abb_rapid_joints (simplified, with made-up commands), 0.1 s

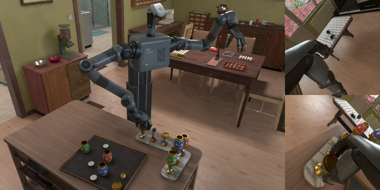R joints -6 81 -40 129 44 -27 11, 396 -250 103, -1 0 -100, 72 69 -1, 58, tips 16 9 124, 27 84 125, 6 84 125, -13 40 66. L joints 0 77 47 120 85 -103 20, 422 462 555, 0 0 -100, -100 0 0, 96, tips 17 13 122, 29 -106 123, 6 -107 125, -18 -107 121. Torso joints 785. Camera 1441 -857 1020, -76 43 -49, 49 87 2
T_ROB_R: MoveAbsJ [-5.9,80.9,-39.8,128.6,44.1,-26.6,10.7], v10, fine, tool0;
T_ROB_R: g_MoveTo 58.3;
T_ROB_R: Set_thumb [16.5,9.3,123.8];
T_ROB_R: Set_index [26.9,84.0,124.7];
T_ROB_R: Set_middle [5.6,84.2,124.7];
T_ROB_R: Set_ring [-13.1,40.3,66.5];
T_ROB_L: MoveAbsJ [-0.3,76.5,47.3,120.2,85.3,-103.3,20.4], v10, fine, tool0;
T_ROB_L: g_MoveTo 96.0;
T_ROB_L: Set_thumb [16.8,12.6,122.0];
T_ROB_L: Set_index [29.1,-106.0,123.5];
T_ROB_L: Set_middle [5.6,-106.9,124.6];
T_ROB_L: Set_ring [-18.0,-107.0,121.0];
Set_torso [784.8];

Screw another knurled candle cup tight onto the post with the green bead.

T_ROB_R: MoveAbsJ [-6.2,80.4,-39.4,128.5,43.4,-26.9,11.4], v20, fine, tool0;
T_ROB_R: g_MoveTo 52.9;
T_ROB_R: Set_thumb [16.5,12.3,123.8];
T_ROB_R: Set_index [26.9,80.0,124.7];
T_ROB_R: Set_middle [5.6,80.2,124.7];
T_ROB_R: Set_ring [-13.2,40.2,66.6];
T_ROB_L: MoveAbsJ [-0.3,76.5,47.3,120.1,85.3,-103.3,20.4], v10, fine, tool0;
